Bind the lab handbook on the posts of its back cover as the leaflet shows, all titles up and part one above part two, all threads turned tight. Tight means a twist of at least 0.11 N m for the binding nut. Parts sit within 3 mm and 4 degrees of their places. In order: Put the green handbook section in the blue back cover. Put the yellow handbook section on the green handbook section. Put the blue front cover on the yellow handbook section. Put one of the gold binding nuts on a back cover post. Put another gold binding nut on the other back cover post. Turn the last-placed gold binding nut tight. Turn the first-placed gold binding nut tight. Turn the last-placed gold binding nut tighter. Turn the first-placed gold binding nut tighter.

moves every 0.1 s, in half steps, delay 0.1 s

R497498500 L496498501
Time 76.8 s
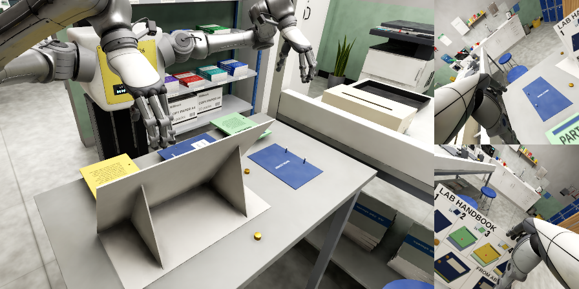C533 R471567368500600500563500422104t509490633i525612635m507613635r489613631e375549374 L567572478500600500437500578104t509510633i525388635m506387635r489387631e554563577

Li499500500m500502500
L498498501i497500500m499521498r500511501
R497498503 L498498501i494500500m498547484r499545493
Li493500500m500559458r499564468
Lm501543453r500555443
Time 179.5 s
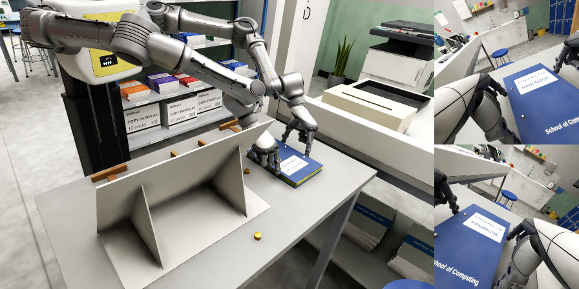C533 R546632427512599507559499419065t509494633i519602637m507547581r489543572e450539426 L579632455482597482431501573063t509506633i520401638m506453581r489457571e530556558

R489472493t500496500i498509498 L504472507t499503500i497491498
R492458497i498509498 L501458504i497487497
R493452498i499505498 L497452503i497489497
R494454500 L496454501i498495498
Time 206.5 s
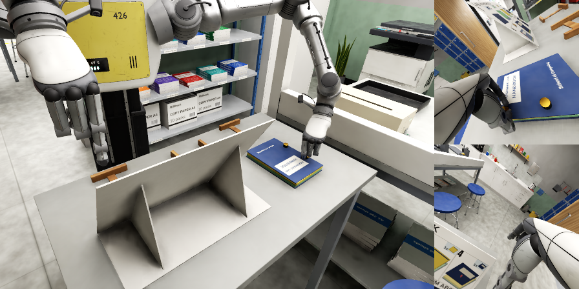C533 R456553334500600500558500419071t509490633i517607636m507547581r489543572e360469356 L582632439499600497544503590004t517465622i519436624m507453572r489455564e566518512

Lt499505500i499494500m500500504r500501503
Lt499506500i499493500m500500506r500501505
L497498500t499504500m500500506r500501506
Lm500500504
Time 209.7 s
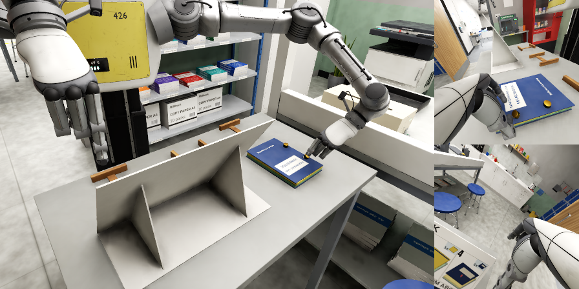C533 R456553334500600500558500419071t509490633i517607636m507547581r489543572e359469356 L586624435471591530571500570016t516472622i518427624m506453580r489456571e571533489

L491518508500500503500
L489522512500500503500
L491520511
L491516508
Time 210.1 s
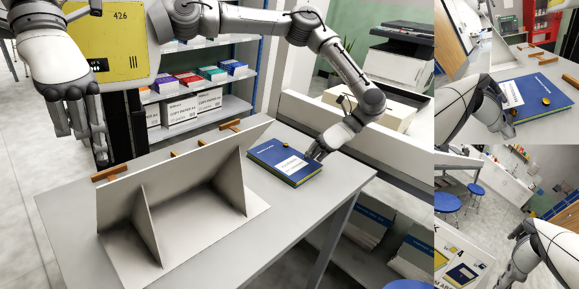C533 R456553334500600500558500419071t509490633i517607636m507547581r489543572e359469356 L584628436469590530571501570016t516472622i518427624m506453580r489456571e571535489

L491514508
L491514508
L492512506
L494506502
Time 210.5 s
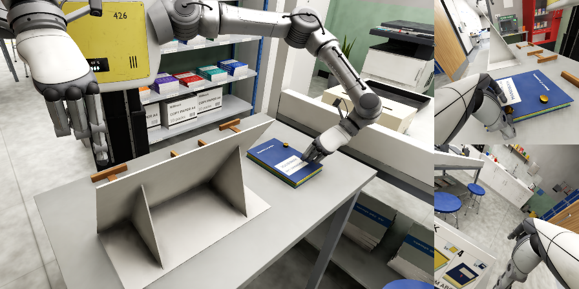C533 R456553334500600500558500419071t509490633i517607636m507547581r489543572e359469356 L583632438469590530571501570016t516472622i518427624m506453580r489456571e571537489

hold
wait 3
L497496503t500498500i500502500
Lt501495500i500506500
hold
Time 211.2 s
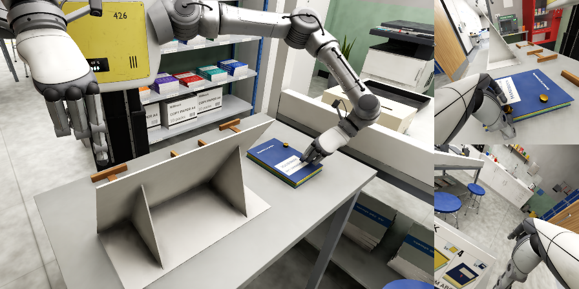C533 R456553334500600500558500419071t509490633i517607636m507547581r489543572e359469356 L583632438469590530571501570015t516472622i518427624m506453580r489456571e571537489

Lt501495500i501506500
Lt501495500i501506500
Lt501495500i501506500
Lt501495500i500506499
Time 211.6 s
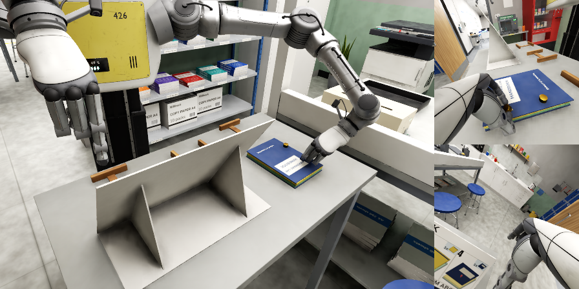C533 R456553334500600500558500419071t509490633i517607636m507547581r489543572e359469356 L583632438469590530571501570006t517466622i519434625m506453580r489456571e571537489

Lt500498499i500503498
Lt500495498i501506496m500500497r500500498
Lt501492497i502508495r500500497
Lt500492497m500500496r500500497
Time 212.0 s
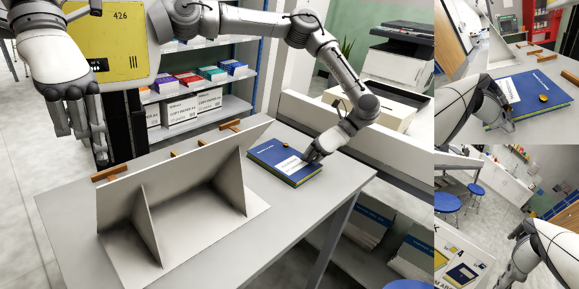C533 R456553334500600500558500419071t509490633i517607636m507547581r489543572e359469356 L583632438469590530571501570005t517465622i519435624m506453580r489456571e571537489

Lt501492497i501507497m500500497r500500497
Lt500492498m501500497r500500497
Lt500492498m501500497r500500497
hold
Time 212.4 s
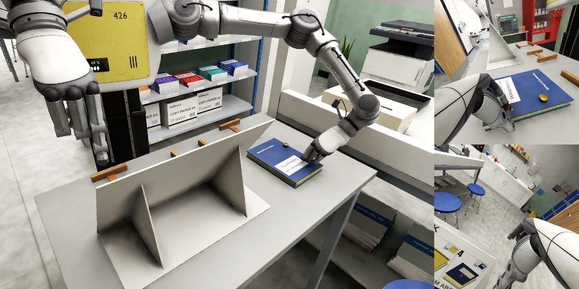C533 R456553334500600500559500419071t509490633i517607636m507547581r489543572e359469356 L583632438469590530571501570004t517464622i519436623m507453575r489456567e571537489

L498496501t501492498m500500497r500499497
L500488500
L500482497t501492498m500500497r500499497
L500482497499498498500t501492497m500500497r500499497
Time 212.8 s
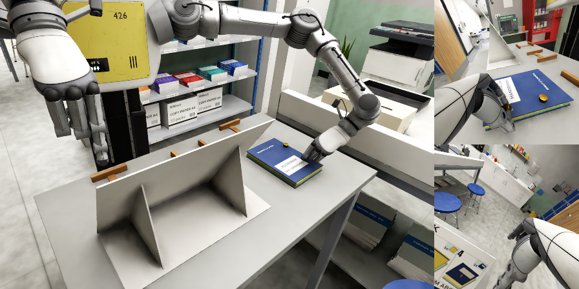C533 R456553334500600500558500419071t509490633i517607636m507547581r489543572e359469356 L583631438469590530571501570004t517464622i519436623m507453571r489455563e571537490

L499488498496496495500
L497490503495496494500t501492497m500499498r500499498
L495492504493496495500
L497494503495496497500
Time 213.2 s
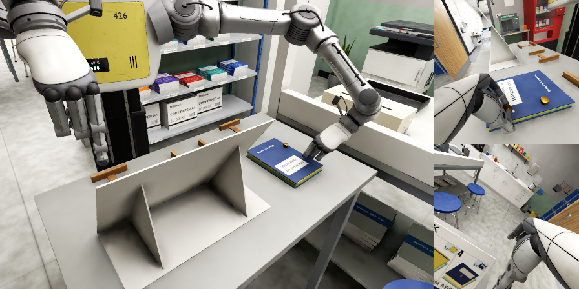C533 R456553334500600500558500419071t509490633i517607636m507547581r489543572e359469356 L584629437471592528570500571004t517464622i519436623m507453569r489454560e571535492

L497494503496494495500
L496494501495494494500
L494494502492494491500
L494494505488492486500
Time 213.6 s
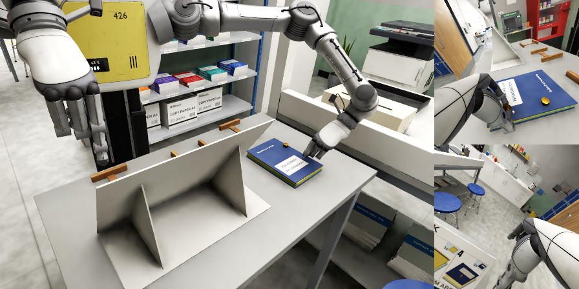C533 R456553334500600500558500419071t509490633i517607636m507547581r489543572e359469356 L583629437473593523567501574004t517464622i519436623m507452568r489454560e571532495

L494492508486488483500
L492492509480484480500
L489492509478482477500
L489492509481482477500
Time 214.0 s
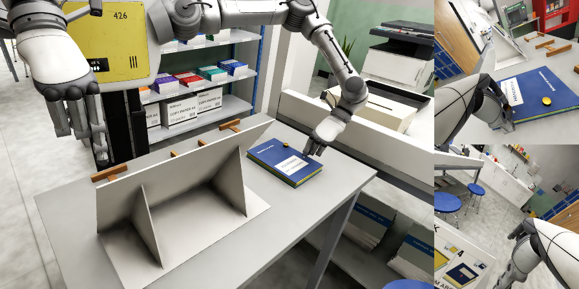C533 R456553334500600500559500419071t509490633i517607636m507547581r489543572e359469356 L583628438484598510560501580004t517464622i519436623m507452568r489454560e568523506

L491492508483484480500
L492496506485490486500
L494496502489492491500
L497498503495496494500
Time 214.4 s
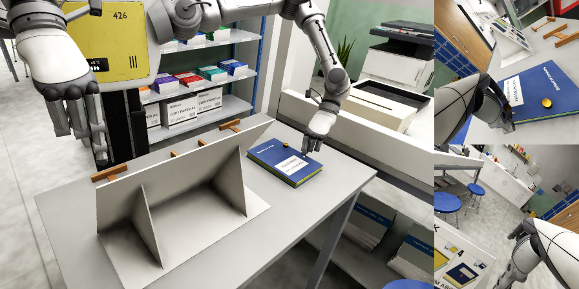C533 R456553334500600500558500419071t509490633i517607636m507547581r489543572e360469356 L582627439497600498552503585004t517464622i519436623m507452568r489454560e565517512

hold
hold
Lt500492498i501507498
Lt500492498
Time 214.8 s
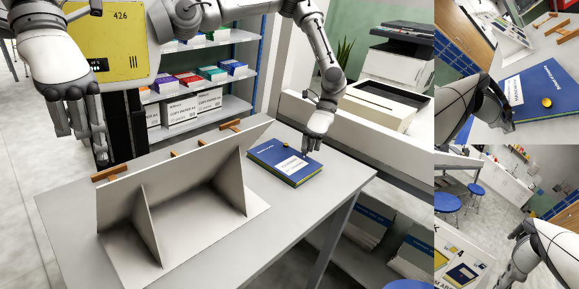C533 R456553334500600500558500419071t509490633i517607636m507547581r489543572e360469356 L582628439498600497551503586004t517464622i519436623m507452568r489454560e565517512

L496500501500500497500t500492498
L497504503t500493497
L497508503499500496500t500493497
L497508503500500494500t500493497
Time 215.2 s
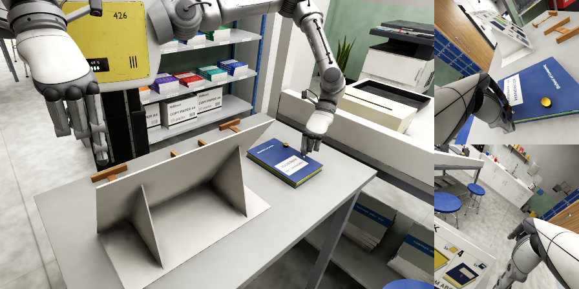C533 R456553334500600500558500419071t509490633i517607636m507547581r489543572e360469356 L582628439500600497551503586004t517464622i519435624m507452568r489454560e565517513

L497508503500500494500t500493498
L497508503t500493498
L497508503t500493499
L498506501t500493498
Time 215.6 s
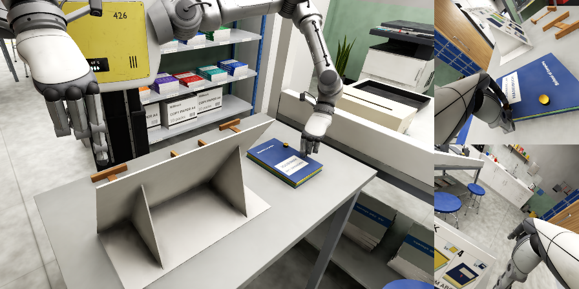C533 R456553334500600500558500419071t509490633i517607636m507547581r489543572e360469356 L582631440502600497551501586004t517463621i519435624m507452568r489454560e565518512

Lt500493498
L496500501t500493498
Lt500493498
Lt500493498
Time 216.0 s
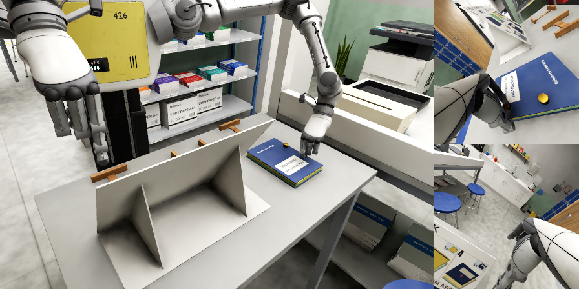C533 R456553334500600500558500419071t509490633i517607636m507547581r489543572e360469356 L582632440502600497551501586004t517463622i519435624m507452568r489454560e565518512

L498498501t500493498
Lt500493498
L500502500t499493498
L498504501t499493498i501508496
L498504501t500495498i501506497
Lt500498499i500502499
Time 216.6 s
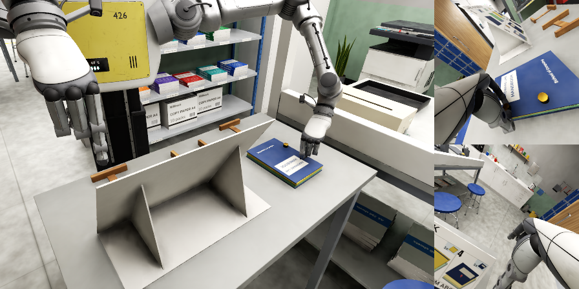C533 R456553334500600500558500419071t509490633i517607636m507547581r489543572e360469356 L582632440502600497551501586004t517463622i519435624m507452568r489454560e566519512

Lt500501500i500499501
hold
Lt500501500i500499500
Li500498500
